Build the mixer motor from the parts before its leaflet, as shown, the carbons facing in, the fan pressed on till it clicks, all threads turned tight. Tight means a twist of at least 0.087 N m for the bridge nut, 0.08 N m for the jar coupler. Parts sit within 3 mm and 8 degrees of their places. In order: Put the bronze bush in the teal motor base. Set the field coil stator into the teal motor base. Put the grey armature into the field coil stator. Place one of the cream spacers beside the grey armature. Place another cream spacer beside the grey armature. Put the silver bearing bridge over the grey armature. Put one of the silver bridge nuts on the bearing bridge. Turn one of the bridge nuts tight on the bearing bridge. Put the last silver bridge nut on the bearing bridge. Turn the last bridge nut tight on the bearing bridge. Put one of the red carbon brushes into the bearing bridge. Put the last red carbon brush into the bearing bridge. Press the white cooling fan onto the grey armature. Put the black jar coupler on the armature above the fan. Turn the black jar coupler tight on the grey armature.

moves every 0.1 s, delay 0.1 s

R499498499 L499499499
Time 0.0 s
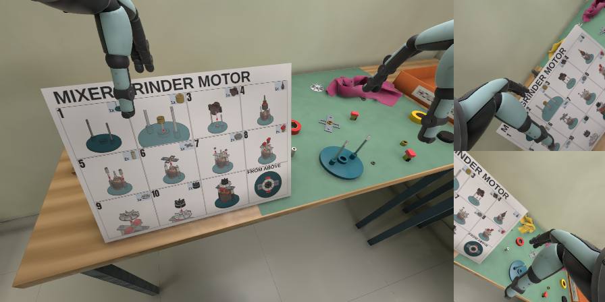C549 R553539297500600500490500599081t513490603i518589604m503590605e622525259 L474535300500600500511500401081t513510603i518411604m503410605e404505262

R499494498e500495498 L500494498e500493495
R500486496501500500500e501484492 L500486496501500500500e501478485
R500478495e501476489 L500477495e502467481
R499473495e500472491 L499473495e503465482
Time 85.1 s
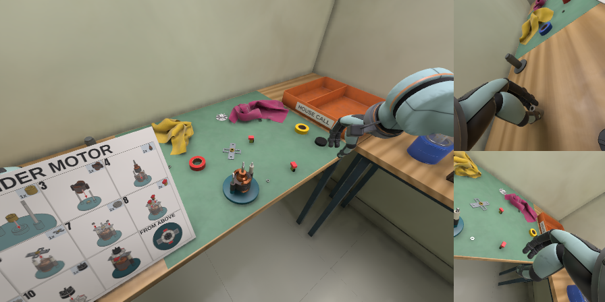C544 R568581333500600500502500600023t513522604i520557605m505557605e626537262 L356624328500600500465500406007t513472605i521453606m506452606e370556243

Lt500496499i499504499m500501499
Lt501493498i499504499m500501499
hold
Lt501494499
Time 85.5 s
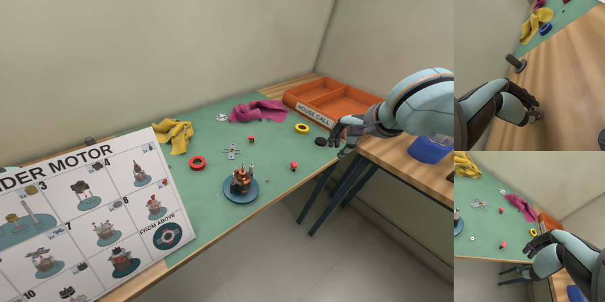C544 R568581333500600500502500600023t513522604i520557605m505557605e626537262 L356624328500600500465500406006t512472605i521455606m506453605e370556243

Lm499502499
hold
L501497499
L501488499
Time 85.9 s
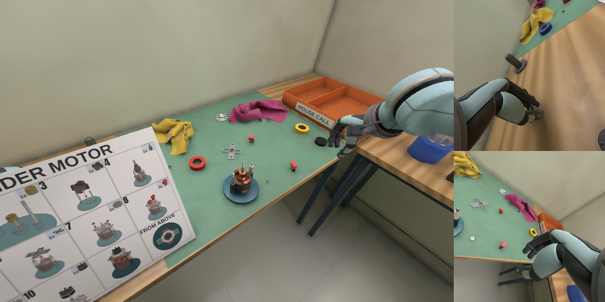C544 R568581333500600500502500600023t513522604i520557605m505557605e626537262 L356624328500600500465500406005t512472605i521455606m505453605e370556243

L502478499
L508470502501499500500
L515466506500498500500
L527468512500496500500
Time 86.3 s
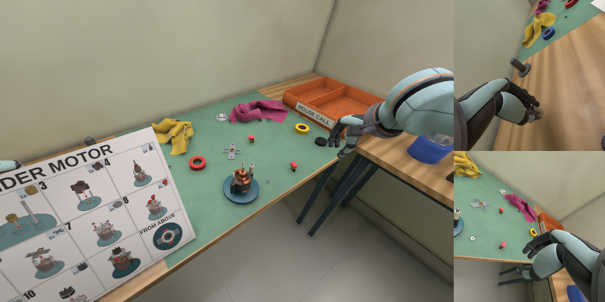C544 R568581333500600500502500600023t513522604i520557605m505557605e626537262 L357616328500600500465500406005t512472605i521455606m505453605e370552241

L536470518500495500500
L540471520500495500500
L541472519500495500500
L541472519500495499500
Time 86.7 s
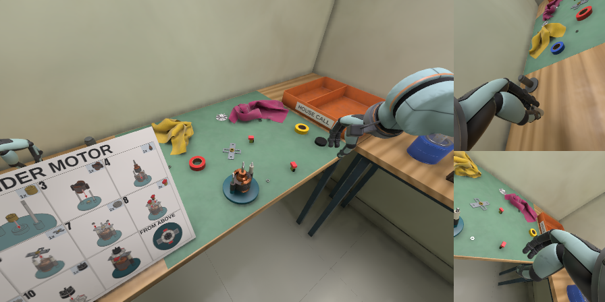C544 R568581333500600500502500600023t513522604i520557605m505557605e626537262 L374602337500600500473500404005t512471605i521455606m505453605e371544244

L540471519500494499500
L540471519500494500500
L540472519500495500500
L540472519501495500500
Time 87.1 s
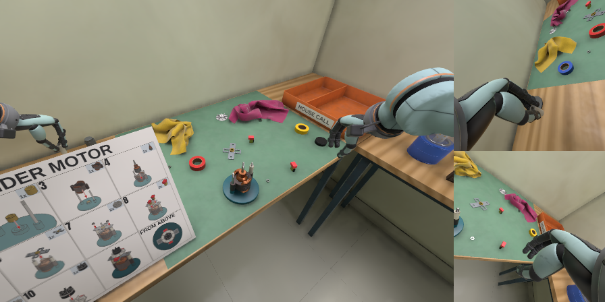C544 R568581333500600500502500600023t513522604i520557605m505557605e626537262 L389591345500600500480500402005t512471605i521455606m505453605e374541250

L541472519501494500500
L541473518500494500500
L542474516500494500500
L544477513501494500500e524486525
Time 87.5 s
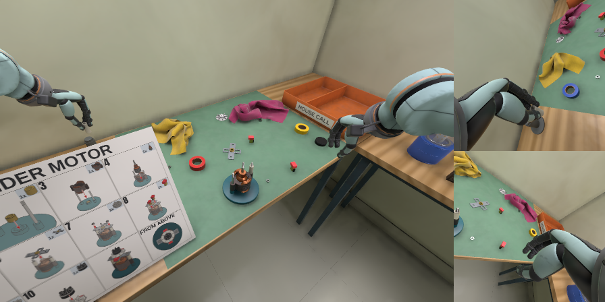C544 R568581333500600500502500600023t513522604i520557605m505557605e626537262 L409578355500600500490500401005t512471605i521455606m505453605e384536263

L547480510501494500500
L549485504500493500500
L551491499500493500500
L550496494501494500500
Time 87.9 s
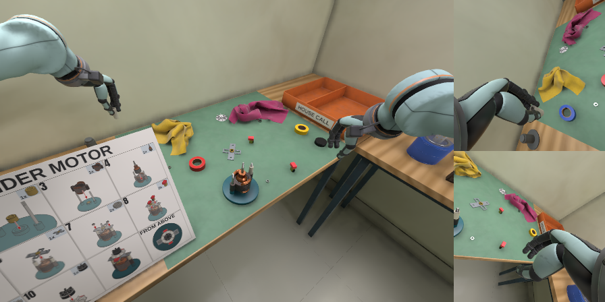C544 R568582333500600500502500600023t513522604i520557605m505557605e626537262 L428572359500600500499500400005t512471605i521455606m505453605e391531271

L549502488501494499500
R499498499 L548507484500494499500
L547509481500494500500e524491513
L546510480500494500500e527490513
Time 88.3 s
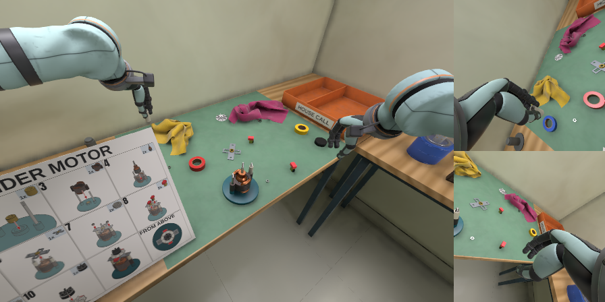C544 R568582333500600500502500600023t513522604i520557605m505557605e626537262 L453574354500600500510500400005t512471605i521455606m505453605e403526278

L546511480500494499500
L546512479500494499500
L545512479500494500500
L545512479499494500500
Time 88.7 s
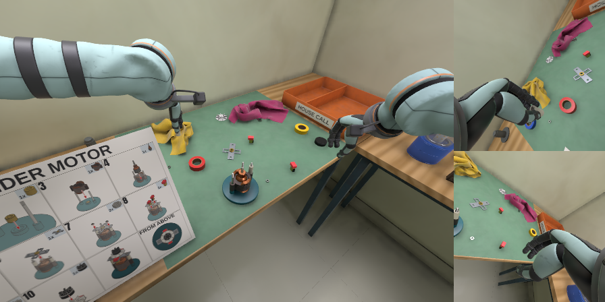C544 R568582333500600500502500600023t513522604i520557605m505557605e626537262 L474579345500600501519501402005t512471605i521455606m505453605e417522283

L546511479499494499500
L545511479500494499500
L544512480501495500500
L540517482500496500500
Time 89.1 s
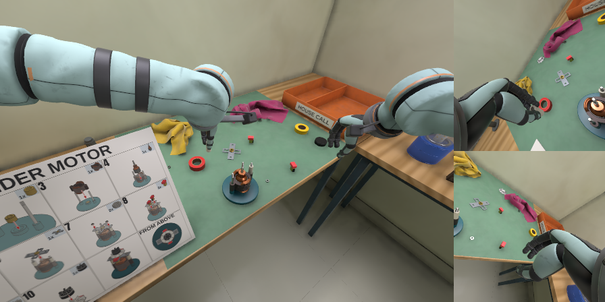C544 R568582333500600500502500600023t513522604i520557605m505557605e625537262 L492585338501600500527500404005t512471605i521455606m505453605e431521287

L532521485500496499500
L518520491
L505517496
L499510498
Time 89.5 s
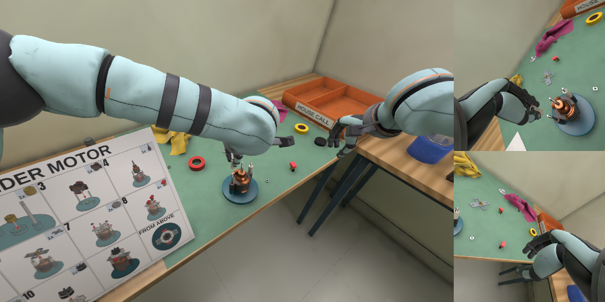C544 R567582333500600500502500600023t513522604i520557605m505557605e625537262 L506593332501600500532500405005t512471605i521455606m505453605e445523289

L499502499500500500500
hold
L499498498
hold
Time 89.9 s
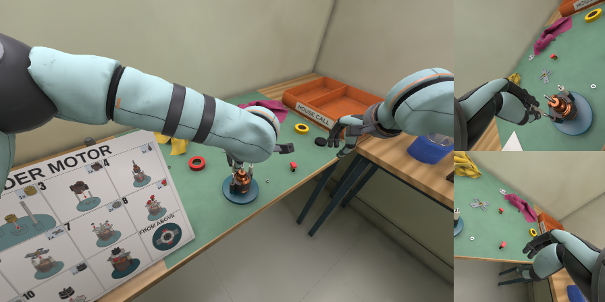C544 R568582333500600500502500600023t513522604i520557605m505557605e625537262 L506597332501600500533500405005t512471605i521455606m505453605e447525289

hold
L497500500501500498500
L496502500501499497500
hold
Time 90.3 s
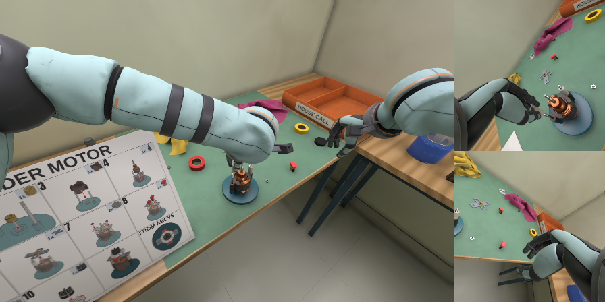C544 R567582333500600500502500600023t513522604i520557605m505557605e625537262 L506597332502600501533500405005t512471605i521455606m505453605e446525290

L499499499501500500500
hold
hold
hold
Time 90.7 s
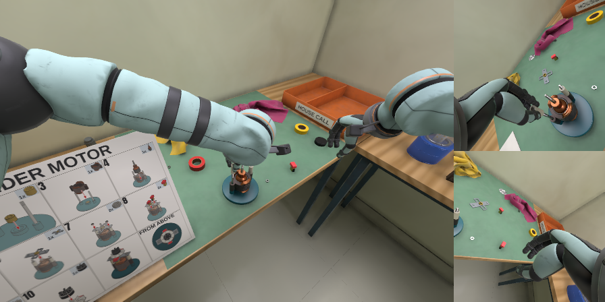C544 R568582333500600500502500600023t513522604i520557605m505557605e625537262 L505597332503600502533501406005t512471605i521455606m505453605e445525290

hold
L497499499
hold
L498498499
hold
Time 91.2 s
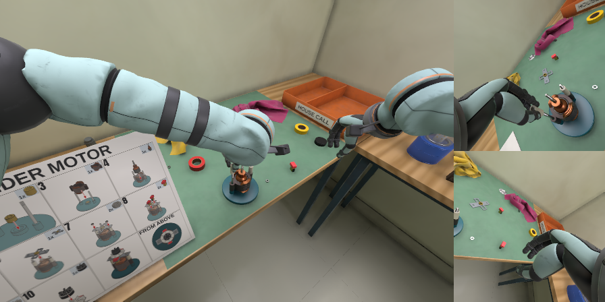C544 R567582333500600500502500600023t513522604i520557605m505557605e625537262 L505598332503600502533501406005t512471605i521455606m505453605e445525290

hold
hold
L499500498500500499500
L499502498500500498500
hold
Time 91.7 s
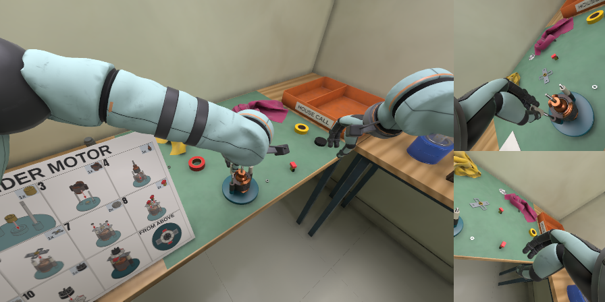C544 R568582333500600500502500600023t513522604i520557605m505557605e625537262 L505598332504600502533500406005t512471605i521455606m505453605e444525290

L500499499
L500500499
L499502499
L499503499
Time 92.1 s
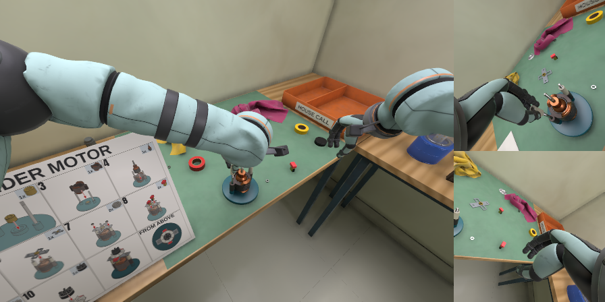C544 R568582333500600500502500600023t513522604i520557605m505557605e625537262 L505599332504600502533500406005t512471605i521455606m505453605e444526290

L499502499
hold
L499499498
hold
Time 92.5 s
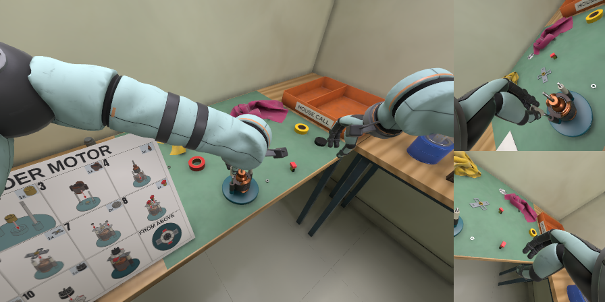C544 R568582333500600500502500600023t513522604i520557605m505557605e625537262 L505600332505600502533500406005t512471605i521455606m505453605e444527290

hold
L499506499
L499514499
L499517499
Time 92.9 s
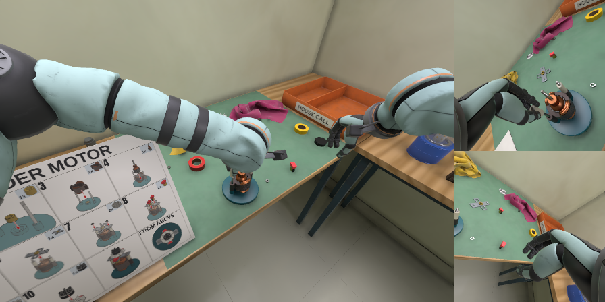C544 R568582333500600500502500600023t513522604i520557605m505557605e625537262 L505603332505600502533500406005t512471605i521455606m505453605e445529291

L499516499
L499511499
L499506498
L499502499
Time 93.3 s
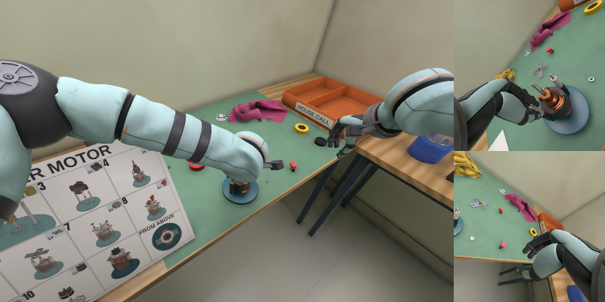C544 R567582333500600500502500600023t513522604i520557605m505557605e625537262 L505609332504600502533500406005t512471605i521455606m505453605e445532292

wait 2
Lt501496499m500501500
Lt500499500i499501500
Lt500501500i500499500m500499500
Lt500501500i500499500
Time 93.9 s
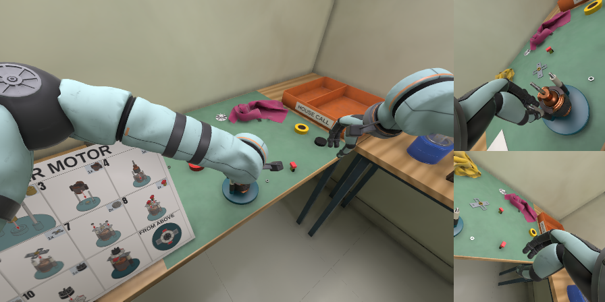C544 R568582333500600500502500600023t513522604i520557605m505557605e625537262 L505610332505600502533500406006t512472605i521454607m505453606e446533292

Lt500502500i500498500m500498500
Lt500502500i501494501m500497500
Lt500505499i501491499m500494500
Lt501506499i500485498m500492500
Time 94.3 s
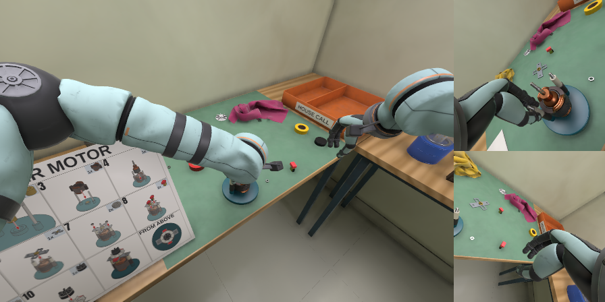C544 R567582333500600500502500600023t513522604i520557605m505557605e625537262 L505610332505600502533500406012t512475605i521452607m505449605e446533292

Lt501503500i499489499
Li499495499
hold
hold
Rt500499501i500501501m500499500
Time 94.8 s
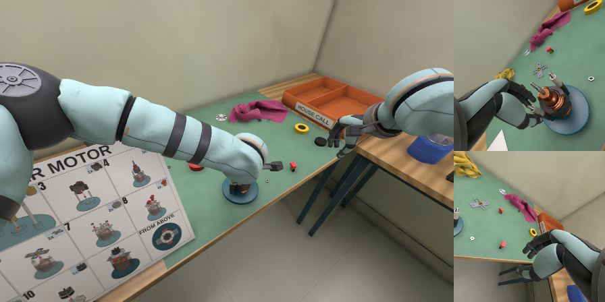C544 R568582333500600500502500600023t513522604i520557605m505557605e625537262 L505610332504600502533500406023t513478605i520443605m505443606e446533292

Rt500493502i499509502m500494497 Lt500500499
Rt500481502i497521502m499482481
Rt500473499i495526498m500481467
Rt500475497i495522496m499488465
Rm500496479
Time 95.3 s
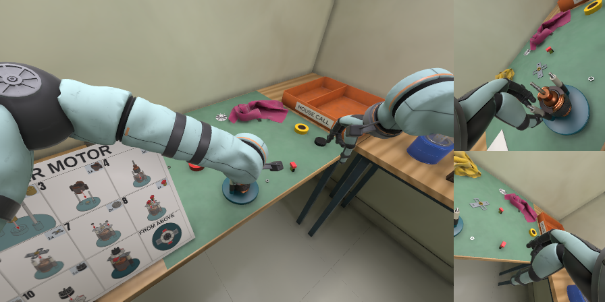C544 R568582333500600500502500600046t512501606i517580607m504538580e625537262 L505610332505600502533500406023t513478604i520443605m505443606e446533292

Ri497507497m501500490
Rm501500495
hold
hold
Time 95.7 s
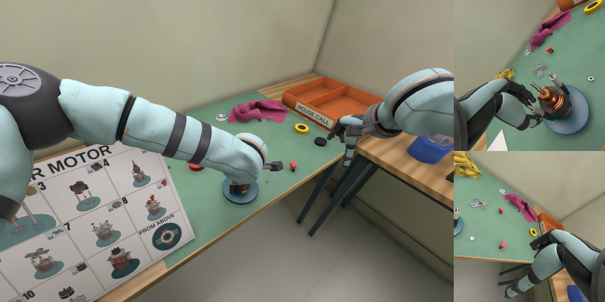C544 R568582333500600500502500600059t512490603i513585605m505537563e625537262 L505610332505600502533500406023t513478604i520443605m505443606e446533292

hold
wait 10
Rt500508501i499496500 L499488498
Rt500512497i499490493 L499475498
Rt500515491i500490491 L499465499
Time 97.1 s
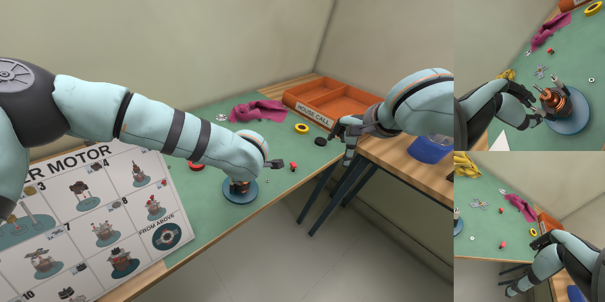C544 R567582333500600500502500600049t513496604i512579606m505537562e625537262 L505605332505600502533500406023t513478604i520443605m505443606e445530291

Rt500513487i500493488 L497458498
Rt500509491i500496492 L488455497
R498499500t500502499i500498499m500500499 L478456496500501501500
R492502505500498500500t500499499i500499498m499500500 L470458494
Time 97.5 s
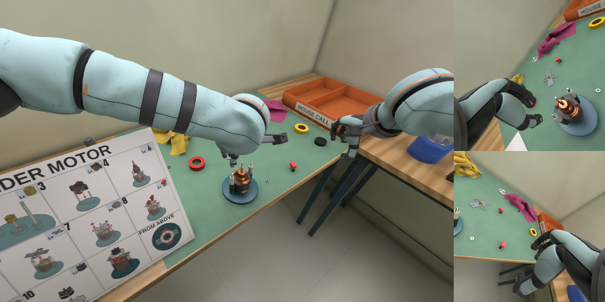C544 R567582333500600500502500600031t513509593i512570595m505537562e625537262 L500586332504600502532501405023t513478604i520443605m505443606e438518287

R484507511500495500500t500500499i500501500m500500501 L465459493499501500500
R476512518501492500500t500502498i500499499m500500499 L463460494499501501500
R469516524501489500500t500501498i500499497m501500500 L462460494499501501500
R465519527501488500500t500500499i500499500 L461462493499501501500
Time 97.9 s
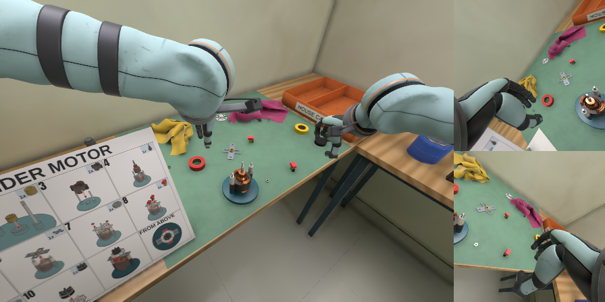C544 R558588341500600500490500600031t513510592i513570593m505537562e621543273 L485568329504600502531500405023t513478604i520443605m505443606e422510278

R464519527501488500500t500501500i500499500m500500499 L458465492499501501500
R464519528501488500500t500499500i500500499m499500500 L455469491499501501500
R463519528501487500500t500502500i500498499m500500499 L452473491500502501500
R463520528501487500500m500500498 L450479491
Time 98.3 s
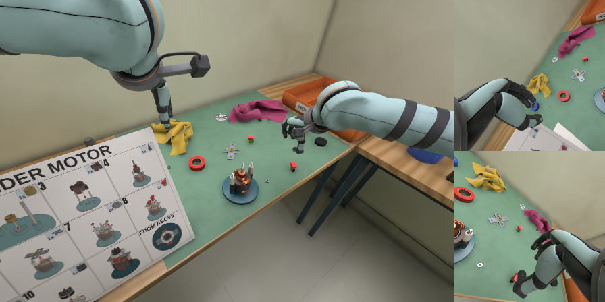C544 R544596352500600499474501597030t513510592i513569593m505537562e613551284 L468556326503600501529500404023t513478604i520443605m505443606e409507269

R463520528501488500500m500500497 L448484491499501502500
R464520528501488500500 L447489491499502502500
R465519528502487500500t500502499i500498498m500500498 L446494491
R464519529502487501500t500499499i500500499m500500503 L446497490499501501500
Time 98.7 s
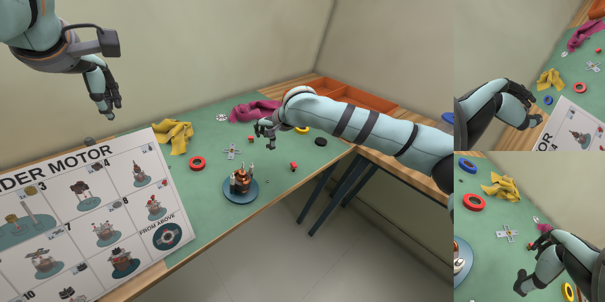C544 R528606365501600499456501590028t513512591i513568592m505537559e598560296 L446550322502600501526501403023t513478604i520443605m505443606e392510256

R464519528502488501500m500500504 L447498490499502502500
R466518527502488500500 L449499491
R469516526501489500500i500501500 L453499491499501501500
R476512519501492500500 L463498493
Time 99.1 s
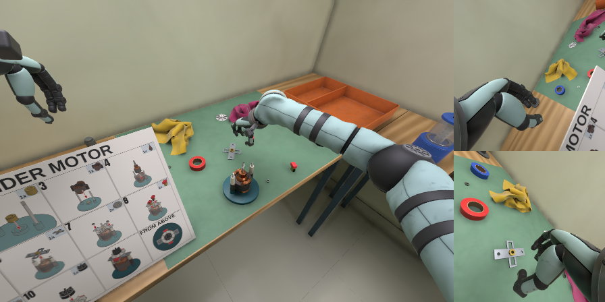C544 R511616379500600499438501579029t513511591i513568591m505537562e573569305 L420550318501600500523500403023t513478604i520443605m505443606e378520238

R484508512502495500500 L476498495500501501500
R493503506502497501500 L490498497
L499498498
hold
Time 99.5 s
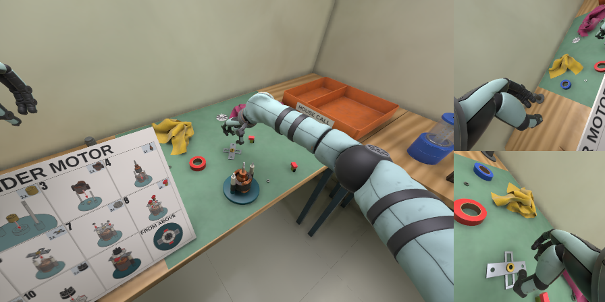C544 R506618383500600500434500575029t513511591i513568591m505537562e565570306 L413550316500600500522500403023t513478604i520443605m505443606e376522234

hold
hold
hold
hold
R502497498 L503498499
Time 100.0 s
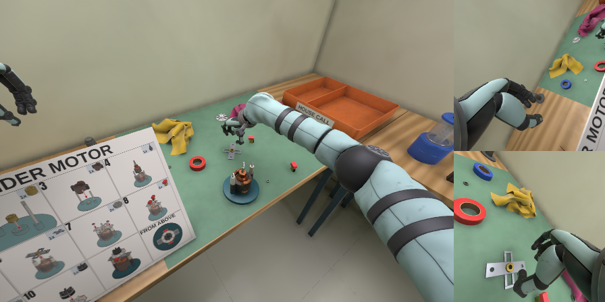C544 R506618383500600500434500575029t513511591i513568591m505537562e565571306 L413550316500600500523500403023t513478604i520443605m505443606e376522234

hold
hold
hold
R501507497
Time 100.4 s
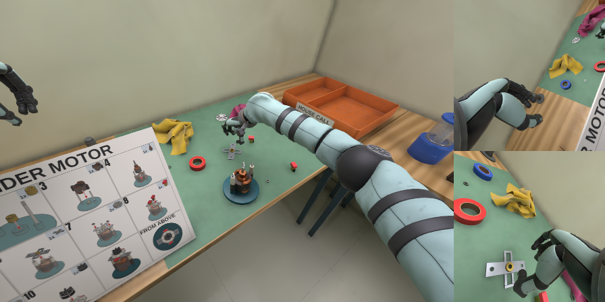C544 R507618383500600500434500575029t513511591i513568591m505537562e565570306 L414550316500600500523500403023t513478604i520443605m505443606e376522234

R502517495
R502524496
R501526497
R501522498
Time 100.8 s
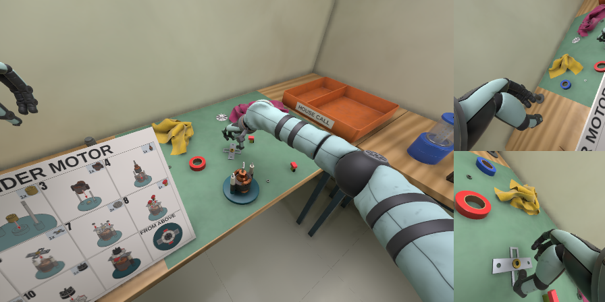C544 R507625382500600500434500575029t513511591i513568591m505537562e565574305 L414550316500600500523500403023t513478604i520443605m505443606e376522234

R501516498
R500507498
R501501498
hold
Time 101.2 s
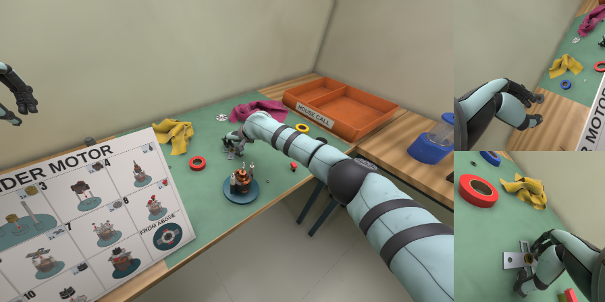C544 R507632382500600500434500575029t513511590i513568591m505537562e563578304 L414550317500600500523500403023t513478604i520443605m505443606e376522235

hold
Rt501502500i500497500
Rt501505500i500495500
hold
Ri501495500
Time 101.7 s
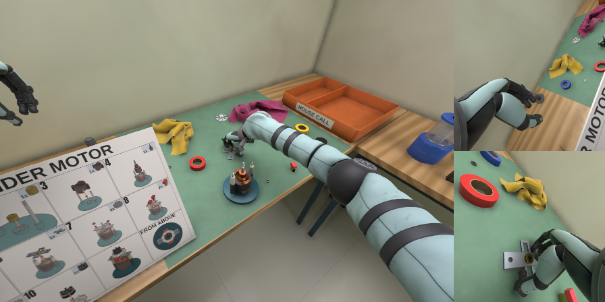C544 R507633382500600500434500575027t513512590i513566591m505537562e563578304 L414550317500600500523500403023t513478604i520443605m505443606e376522235

Rt501503500i501495500
hold
Rt501503500i500498501
Rt500499500i500499500
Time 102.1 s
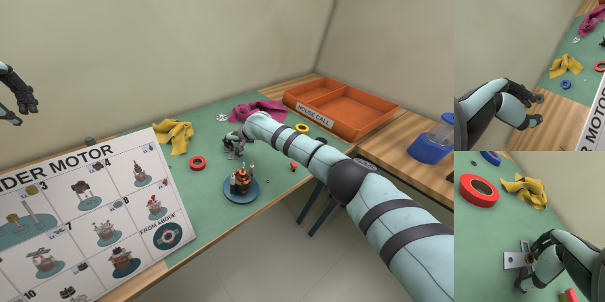C544 R507633382500600500434500575021t513515590i514562591m505537562e563578304 L414550317500600500523500403023t513478604i520443605m505443606e376522235

Rt500501500i500497500m500500498
Rt500502500m500500497
Rt500503500i500496500
Rm500500497
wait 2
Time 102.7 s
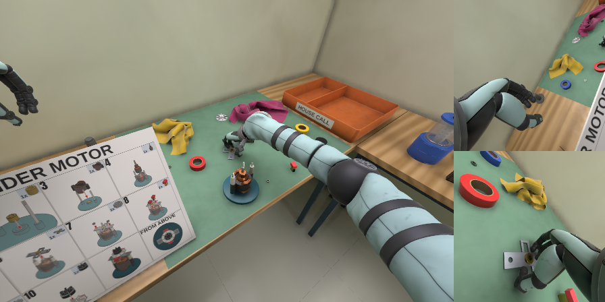C544 R507633382500600500434499575021t513516591i514561591m505537559e563578304 L414550317500600500523500403023t513478604i520443605m505443606e376522235

R502496499t500503499m500500497
R502492499
R501486499
R501480497i501495498m500501498
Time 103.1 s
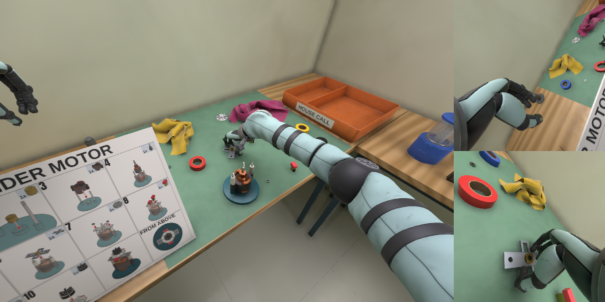C544 R507630381500600500434500575020t513516591i514561592m505537556e564577304 L414550316500600500523500403023t513478604i520443605m505443606e376522234

R502472491500502500500e513485502
R504466484500504500500
R507465473499507500500
R509466464499509500500
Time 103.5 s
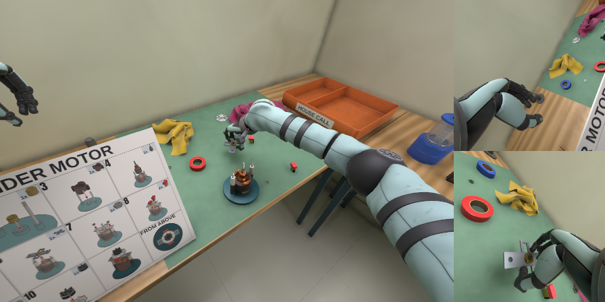C544 R508617375500600501439500579021t513516591i514561592m505538554e575570304 L414550317500600500523500403023t513478604i520443605m505443606e376522234

R510466461499510500500
R510466461499511500500
R509466461499511500500
R509466462499511500500
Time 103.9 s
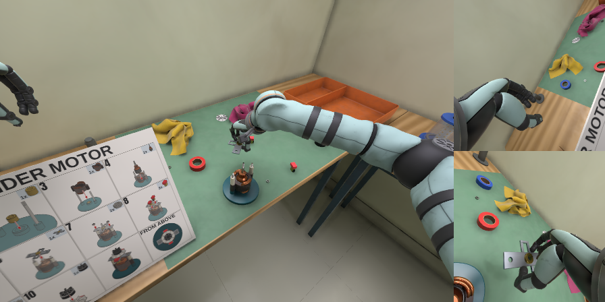C544 R512603358500600501453499588021t513516591i514561592m505538554e589560301 L414550317500600500523500403023t513478604i520443605m505443606e375522235

R508472465499512500500
R505479469499514500500
R501486476499516500500
R499493483499517500500
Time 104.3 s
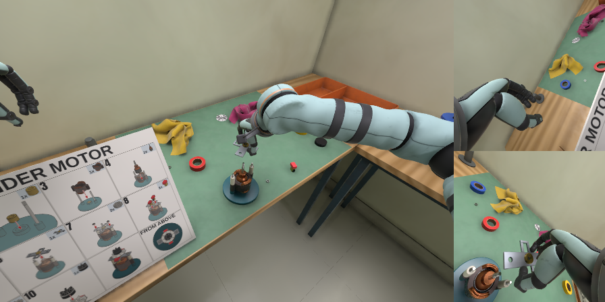C544 R514594346499600501473498596021t513516591i514561592m505538554e593552300 L414550317500600500523500403023t513478604i520443605m505443606e375522235

R498497485499518500500
R498499486499518500500
R498502487499517499500
R498505489500515499500
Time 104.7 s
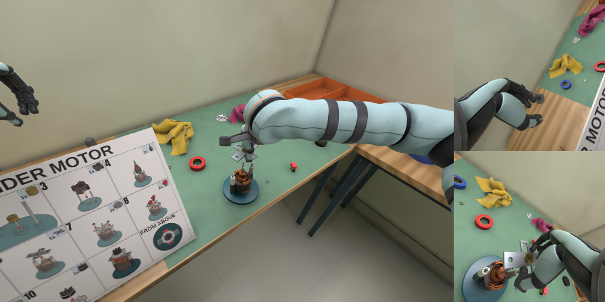C544 R514594340499600500496499600021t513516591i514561592m505538554e590549301 L414550317500600500523500403023t513478604i520443605m505443606e376522235

R499509492500510500500
R500512494499506500500
R501507497
hold
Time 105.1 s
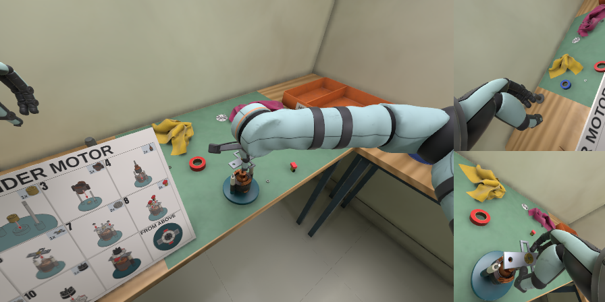C544 R513599338500600500510500599021t513516591i514561592m505538554e585548303 L414550317500600500523500403023t513478604i520443605m505443606e376522235

hold
R500502499502500500500
R500505499503500499500
R501504499
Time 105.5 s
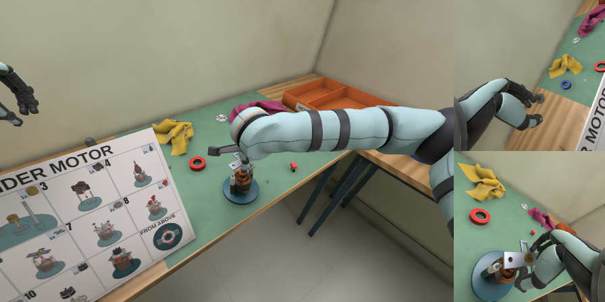C544 R513600338500600502511498599021t513516591i514561592m505538554e585548303 L414550317500600500523500403023t513478604i520443605m505443606e376522235

R501503499
R501503499
R501502499
hold
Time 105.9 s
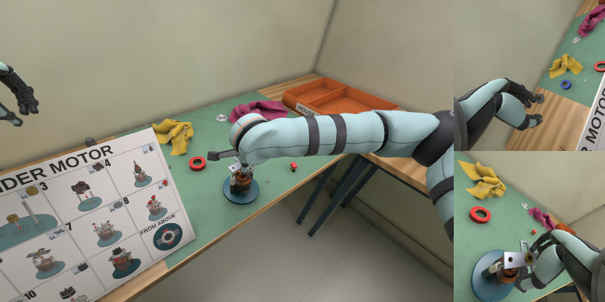C544 R513602338501600502510498599021t513516591i514561592m505538554e584550303 L414550317500600500523500403023t513478604i520443605m505443606e376522235

R501499499
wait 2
R501503499
R501508499
R501508499
